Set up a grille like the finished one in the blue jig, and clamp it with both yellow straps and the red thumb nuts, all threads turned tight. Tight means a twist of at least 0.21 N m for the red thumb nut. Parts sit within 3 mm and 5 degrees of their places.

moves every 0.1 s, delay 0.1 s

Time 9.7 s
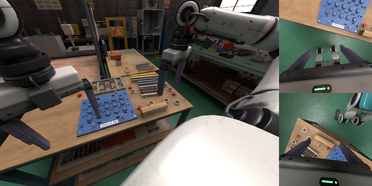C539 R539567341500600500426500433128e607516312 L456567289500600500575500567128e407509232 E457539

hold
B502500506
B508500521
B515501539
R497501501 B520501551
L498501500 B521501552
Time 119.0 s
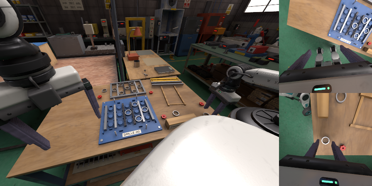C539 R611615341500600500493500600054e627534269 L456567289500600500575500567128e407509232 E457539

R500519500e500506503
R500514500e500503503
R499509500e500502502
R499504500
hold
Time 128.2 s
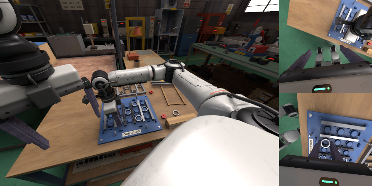C539 R476614328513599503479500598038e541548343 L456566289500600500575500567128e407508232 E457539

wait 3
R500501500
R500502500
R500503500
R500504499
R499504499
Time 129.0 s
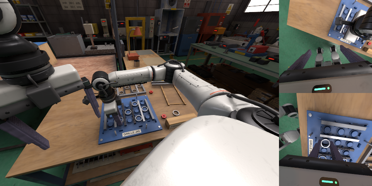C539 R477615328513599503479500598038e541548343 L456566289500600500575500567128e407508232 E457539

R498503499
R498502500500500501500
R499503500500500504500
R501504500499500506500
R501505501498500507500
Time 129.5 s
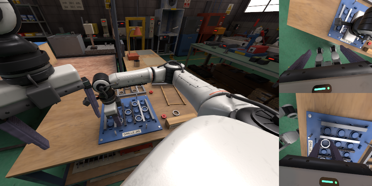C539 R476617328511599503479500598038e542549343 L456566289500600500575500567128e408508232 E457539

R501505500498500507500
R501504500498500506500
hold
R500500500500500501500
hold
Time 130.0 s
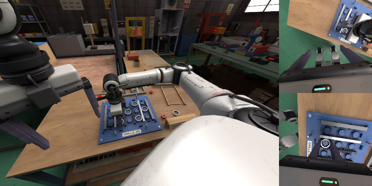C539 R476619328500600500479500598038e550551343 L456566289500600500575500567128e407508232 E457539

hold
R500500500500500500510
R500500500500500500506
hold
hold
hold
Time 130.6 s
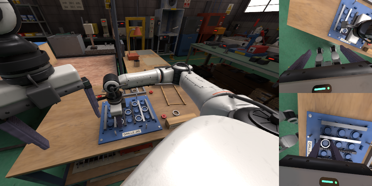C539 R476619328500600500479500598049e550551343 L456566289500600500575500567128e407508232 E457539

hold
R500498500
R500492500
R501483501
R505472501500501500500
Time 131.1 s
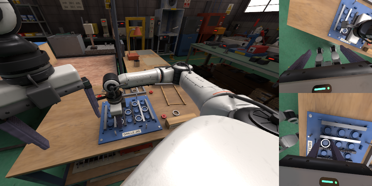C539 R477617328500600500479500598044e550549343 L456566289500600500575500567128e407508232 E457539

R516468504500503500510
R533475507500505500500
R547485510500508500500
R553494512500511499500
R554499512499512499500
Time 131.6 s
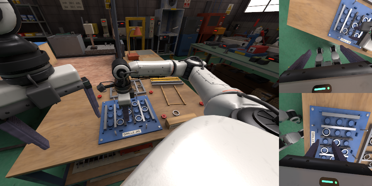C539 R490605331499600501486499599054e564545342 L456566289500600500575500567128e407508232 E457539

R555501512499512499500e556492481
R555501512500512499500e557491475
R554500512500513500500
R554500512500513499500
R554500512500512499500
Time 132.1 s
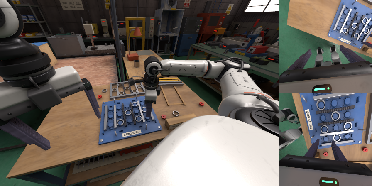C539 R519606337499600500510500600054e594542330 L456567289500600500575500567128e407509232 E457539

R554500512500512500500
R555500512500512500500
R554501512500511499500e531494460
R553502512500509499500
R544505510500506499500
